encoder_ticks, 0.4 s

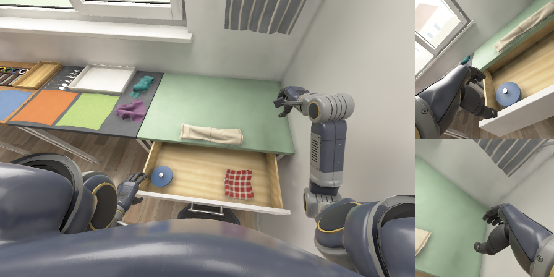R joints 49 35 -48 115 20 -84 15, 527 -244 1068, 26 0 -97, 97 0 26, 60, tips 15 9 124, 21 84 125, 4 84 125, -12 84 122, -27 87 109. L joints 15 -64 31 114 110 -42 -103, 179 303 862, 37 0 -93, -93 0 -37, 84, tips 14 3 124, 21 -96 126, 4 -96 125, -13 -97 122, -28 -97 106. Torso joints 651. Base. Head 7 60. Camera 98 6 1496, 49 6 -87, 12 -99 0
2602,2448,1503,3359,2279,1090,2216,60,15,9,124,21,84,125,4,84,125,-12,84,122,-27,87,109,2220,1321,2406,3343,3298,1571,873,84,14,3,124,21,-96,126,4,-96,125,-13,-97,122,-28,-97,106,651,0,0,2048,2126,2732

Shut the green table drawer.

2601,2451,1504,3359,2280,1087,2218,60,15,9,124,21,85,125,4,85,125,-12,85,122,-27,87,109,2217,1303,2496,3154,3499,1389,660,84,14,3,124,21,-96,126,4,-96,125,-12,-97,122,-28,-97,106,650,0,0,2048,2125,2732
